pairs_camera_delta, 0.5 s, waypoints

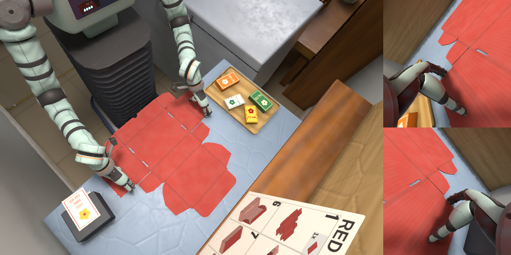R -255 191 856, -16 30 94, 72 69 -10, 81, tips 13 -11 103, 18 89 104, 4 89 105. L 28 -85 990, -15 30 94, -72 -69 10, 81, tips 13 11 103, 18 -89 104, 4 -89 105. Base. Camera 903, 9 -36 -93

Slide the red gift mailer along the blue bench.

R: position x=-15 y=-28 z=-24 rotation rx=-0.2 ry=+0.0 rz=-1.1 thumb thumb_x=+0 thumb_y=+0 thumb_z=+0 index index_x=+0 index_y=+0 index_z=+0 middle middle_x=-1 middle_y=-1 middle_z=+0 | L: position x=-19 y=-14 z=-26 rotation rx=+0.7 ry=+0.1 rz=+2.2 thumb thumb_x=+0 thumb_y=+0 thumb_z=+0 index index_x=+0 index_y=+0 index_z=+0 middle middle_x=+0 middle_y=+2 middle_z=+0 | base forward=+0 left=+0 turn_left=+0.0
